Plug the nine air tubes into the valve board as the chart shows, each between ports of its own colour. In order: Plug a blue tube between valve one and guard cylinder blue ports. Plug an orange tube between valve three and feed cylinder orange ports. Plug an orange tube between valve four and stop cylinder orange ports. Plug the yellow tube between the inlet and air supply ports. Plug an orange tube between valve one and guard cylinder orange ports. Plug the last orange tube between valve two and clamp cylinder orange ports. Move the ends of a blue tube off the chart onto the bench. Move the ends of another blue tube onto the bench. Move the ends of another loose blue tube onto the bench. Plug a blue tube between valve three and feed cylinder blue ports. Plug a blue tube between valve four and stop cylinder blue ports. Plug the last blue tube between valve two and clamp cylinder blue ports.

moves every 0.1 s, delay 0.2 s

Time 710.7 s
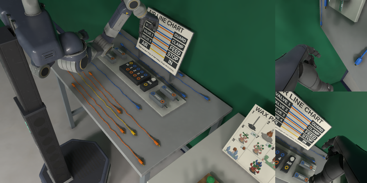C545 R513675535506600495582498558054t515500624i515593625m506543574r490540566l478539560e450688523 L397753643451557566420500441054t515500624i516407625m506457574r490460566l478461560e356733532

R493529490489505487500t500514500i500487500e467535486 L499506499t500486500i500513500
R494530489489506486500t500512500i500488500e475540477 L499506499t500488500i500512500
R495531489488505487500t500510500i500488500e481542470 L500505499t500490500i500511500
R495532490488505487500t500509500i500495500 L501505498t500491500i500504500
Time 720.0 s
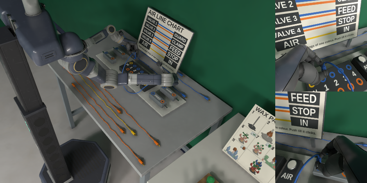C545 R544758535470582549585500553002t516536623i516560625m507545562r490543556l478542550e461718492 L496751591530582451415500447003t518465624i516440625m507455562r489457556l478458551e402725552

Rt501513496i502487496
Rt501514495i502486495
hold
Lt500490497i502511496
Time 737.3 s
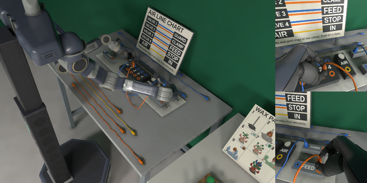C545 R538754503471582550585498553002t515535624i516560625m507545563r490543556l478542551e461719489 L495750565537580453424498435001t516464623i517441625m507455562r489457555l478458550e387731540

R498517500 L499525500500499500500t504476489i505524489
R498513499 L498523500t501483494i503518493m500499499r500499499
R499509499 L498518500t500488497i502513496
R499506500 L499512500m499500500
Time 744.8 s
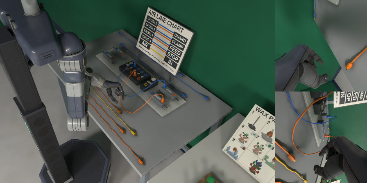C545 R473763495546564438581498558015t515525624i515568625m506543574r490540566l479539560e430730433 L369762634453563562420499440016t515475624i515431625m507457574r490460566l479461560e336724519

R497508499 L498509500
hold
R499500499500500500500
hold
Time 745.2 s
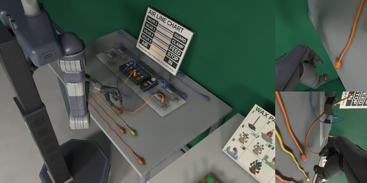C545 R471769495548557434581499558015t515525624i515568625m506543574r490540566l479539560e430731436 L368769635451557566419499441016t515475624i515431625m507457574r490460566l479461560e339725518

L500500500
L500500500
R501500499
hold
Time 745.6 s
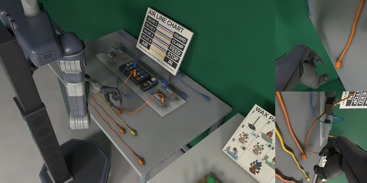C545 R471769495548557433581499558015t515525624i515568625m506543574r490540566l479539560e430731436 L368769635452557566419499441016t515475624i515431625m507457574r490460566l479461560e339725518

hold
hold
R500506499t500501500i500498500 L500505499
R500514500t501508499i501492498m500500499r500501499l500501499 L500512499
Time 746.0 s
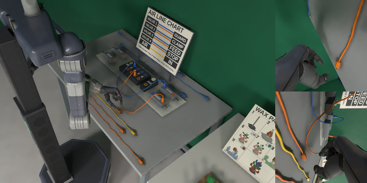C545 R471769494548557433581500558015t515525624i515568625m506543574r490540566l479539560e430731436 L368769635452557566419499441016t515475624i515431625m507457574r490460566l479461560e339725518

R499519500500500501500t500502500i500498500m500501500r500501500l500501500 L500518499
R499522500t500508498i501492498m500500498r500500498l500500499e504501503 L501521499500500499500
R500519500t499497501i499504501m500500501r500500501l500500501 L501519499
R500515500501499500500 L500514499
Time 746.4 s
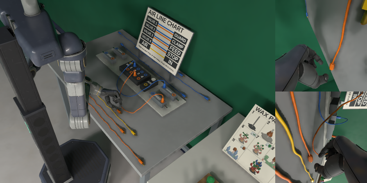C545 R471777495548557433581500558009t516530623i516563625m506544573r490541565l479539559e431731437 L368777635452558566419500441016t515475624i515431625m507457574r490460566l479461560e344726517

R499510500 L500508499
R499505499 L499505499501500500500
hold
R500502499t501498500
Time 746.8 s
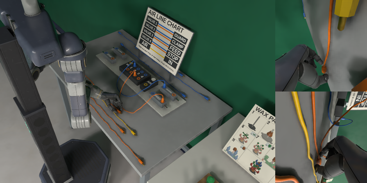C545 R471781495548557434581500559012t514528624i515566625m506543574r490541566l478539560e431731437 L368781635452557566419500441016t515475624i515431625m507457574r490460566l479461560e347727517

Lt501497500i500502500
Rt502498500 Lt501494499i501506499m500500497r500500497l500500498
Rt501503500i500497500
Rt501504500i500496500 Lt502489497i502511497m500500497r500500497l501500497
Lt502485496i502515496m500500497r500500497l501499497
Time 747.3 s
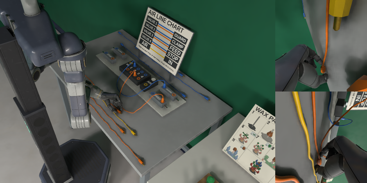C545 R471781495549557434581499559013t514527624i515566625m506543574r490541566l478539560e431731437 L368781635452557566419500441013t514473624i515433625m507457573r490460565l479461559e348727517

Rt501504500i501495500 Lm500500497
Rt501504500i501494500 Lt501489497i501511497m500500497r500500497l501500498
Ri501494500 Lt501487496i502513496m500500497r500500497l500500498
Rt501504500i501493499 Lt501489496i502511496m500500497l500500498
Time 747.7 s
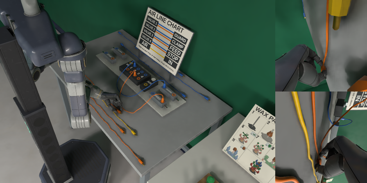C545 R471781495549557434581499559008t514531624i515565626m506543574r490541566l478539560e431731437 L368781635452557567419500441002t515465622i516440624m507457569r490460561l479460556e348727517

Rt501505499i501490498 Lt501488496i502513496m500500497r500499497l500500498
Rt502519493i504476491m500500497r500500497l501500498 Lt502484495i503517494l500499498
R499503498t503522491i505473489 Lt502480493i503520492m500499498
Rt502518493i504475490m500500497l501500497 Lt503476490i504523489r499499499
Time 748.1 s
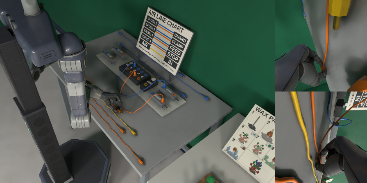C545 R471781495549557434581499559004t514534624i515563626m506543574r490541566l478539560e431731437 L368781635452557567419500441001t515465622i516440624m507457565r490460558l479461553e348727517

Rt502516494i504476490m500500497r500500497l501500497 Lt504473488i505527487l500499499
R498502499500500503500t502517494m500500497 L501496499499500499500t503480492i504520491m500499499r500499499
R496501501502499505500t503516494i498477490m500500497r500500497l500500498 L503489498497500498500t502488496i502513495m500499498r500499499l500499499
R496495502504499507500i494481492m500500497r500500497l500500498 L504478497494500496500m500499499l500499499
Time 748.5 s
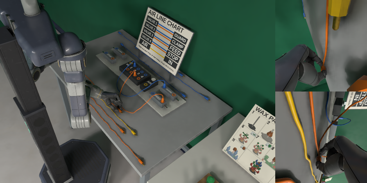C545 R472780495549556434581497558000t514538623i522561626m506543571r490540563l479539557e431731437 L368781635452557566419500441001t515464623i516441624m507456563r490459557l478459552e348727517

R498484503506500508500i493485493m500500497l500500498 L506466496492500494500r500499499
R500472504508501507500t508512496i495486494m500500497r499500497l500501498 L509458494490501493500
R499468505510500507500t507505499i496491497m500500497l500501498 L512456493488501492500
R500467506510500507500t507504500i498493498r500501498 L517458493486500490500
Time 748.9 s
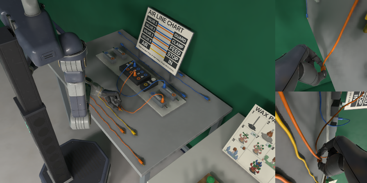C545 R471776496545564438581500559000t508538622i521557626m506544567r491540559l479540554e431731435 L370773634455565561419500441002t515465623i516440624m507455562r490458556l478458551e335724520

R502469506510501507500t505504499m500501498l500501499 L522461492486500490500t502485495i502514495
R505473508510501507500t501505499m500501500r500502500 L526465491486501490500t502487495i502513495e512511523
R507476509510500507500i501494498 L529468491487501489500e523515523
R509478511510500507500m500500502l500500501 L532475487491500488500
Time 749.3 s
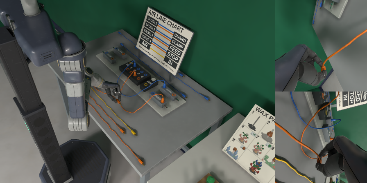C545 R471761500536579450582499558003t513533624i516559626m506544564r490541557l479541552e429730433 L379753629468583545418499442002t515465623i516441624m507455562r490457555l478458551e331724533

R510480512510501507500r500500501 L534484482497498487500t502487496
R510481511511501507500m500500502 L537491479503497487500
R510481511511501507500i500494498l501499501 L539495477507496486500
R510482511510500507500 L541498474509496485500i502512496
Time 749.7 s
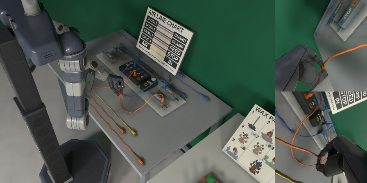C545 R474753505528588462582499557003t512533624i517558626m506544565r490542558l478541552e428731435 L392744624482592535419506442002t515465623i516441624m507455562r490457555l478458551e337728535

R511483512510500507500 L542500473509497484500
R512487513511502507500 L542501474508497485500
R513492515511503507500 L540501476506498486500t502483494i503516494
R514495516510503506500 L535499482502500488500t503480492i504520492
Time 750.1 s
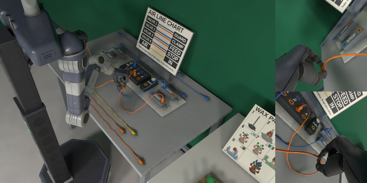C545 R479745512516596478583499556004t512533624i516558626m507544566r490542559l479540553e426733445 L413743612502588547428534440002t515465623i516440624m507455562r490457555l478458551e332724527

R514497516510503506500 L527499489496502491500t503476489i504524489
R514499517510503506500 L519499496490503494500t504473487i504527486
R514499517510504506500 L514499501485505497500t504475488i502526487
R515499516511504506500 L512498503483507498500t504484494i500519492m500500499r499499499
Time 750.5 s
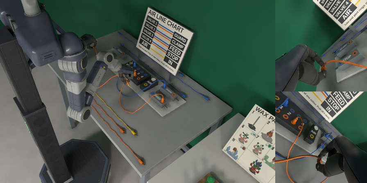C545 R485743519507599492585498552004t512533624i516558625m507544566r490542559l479540553e427734451 L426743605515587548434544440001t515464623i519441624m507455562r490457555l478458551e335725526

R514499516511503506500 L512498503483507498500t505485494i501517493
R514499516510502506500 L512498503484507498500t505486495i502515494r500499500
R514499516510501506500 L512498503484507498500t504488496i502512496m500500501
R515499516511500506500 L511499503483507498500
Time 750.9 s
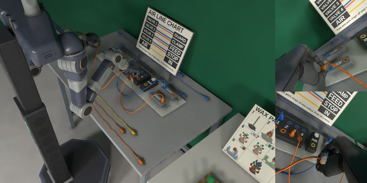C545 R491743527497600507588499548004t512533624i516558625m507544566r490542559l479540553e429734459 L433743606521595524430531436002t514464623i516441624m507455562r490457555l478458550e347731532

R515499517511499506500 L512499503483507498500t502485495i502514495
R514500517510498507500t501507498i501493498l500501500 L512499503483507498500t502487495i502512495
R515500517510497507500t501506498i501494498 L512499504483506498500t502485495i503514495
R515499517511497506500 L512500504483506498500
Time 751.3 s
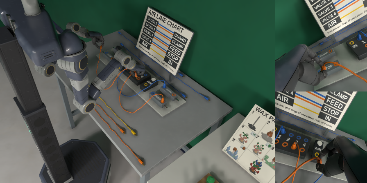C545 R498743535488597523588500548004t511533624i516558625m507544566r490542559l479540553e432734466 L439743606524597497423517438002t516465623i516440624m507455562r490456555l478458550e366734538

R514499516511498506500 L511501503484506498500
R513502514511498506500t500510497i501491497m500500499l500500499 L510506502485506496500
R511505512510498506500t500509497m500500498r499501499e505497512 L509513501486504495500e519494511
R507506508508499505500r499501498l500500498 L506517501488502495500
